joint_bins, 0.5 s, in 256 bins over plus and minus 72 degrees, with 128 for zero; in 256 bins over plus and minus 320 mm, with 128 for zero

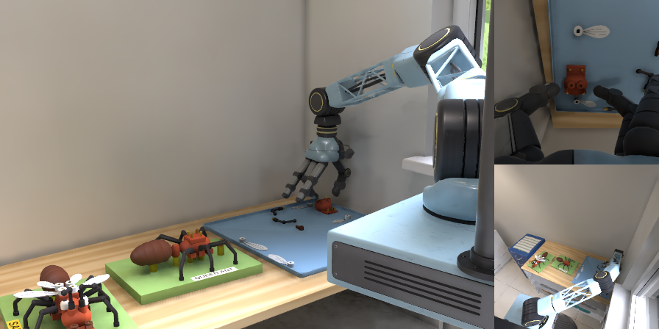R joints 60 76 56 59 -58 69 -91, 759 -525 838, 0 2 -100, 18 98 2, 59, tips 0 -42 166, 30 124 157, 0 41 168, -30 124 157. Torso joints 523. Camera -353 921 1361, 69 -69 -23, -71 -70 -2

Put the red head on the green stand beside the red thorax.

127 130 127 127 128 126 128 99 128 128 128 128 128 128 128 128 128 128 128 128 128
